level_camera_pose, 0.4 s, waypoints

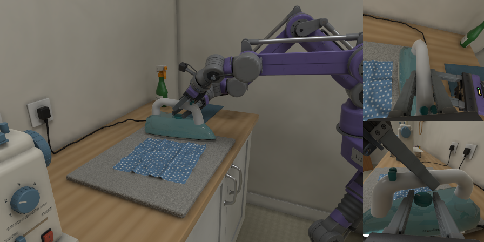R -14 351 965, -65 26 -72, -74 0 67, 40. L -21 313 965, -52 67 54, 42 -34 84, 29. Camera 457, -1 37 93, 100 2 0
R496588491435526428426500567040 L495578491448567554542466584029

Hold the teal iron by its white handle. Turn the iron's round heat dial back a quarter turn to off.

R496588491460526412409500542030 L495578491447566553541466584000
